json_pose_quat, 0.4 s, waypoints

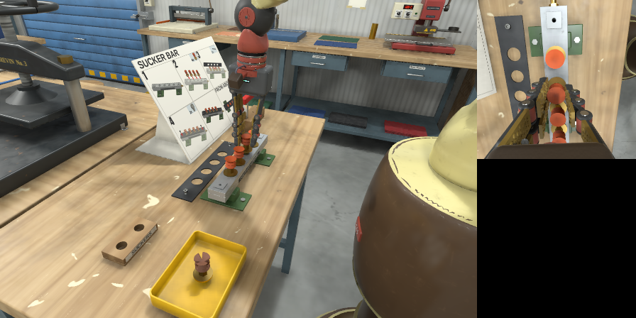R 497 -93 104, 2 0 -100, -99 15 -2, 24. Camera 368 554 445, 19 -83 -53, -97 -24 2
{"arm": {"position": [0.497, -0.093, 0.104], "rotation": [0.008, -0.650, 0.760, -0.008], "gripper": 0.024}}

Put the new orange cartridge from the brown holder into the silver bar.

{"arm": {"position": [0.497, -0.093, 0.101], "rotation": [0.003, -0.652, 0.759, -0.002], "gripper": 0.012}}
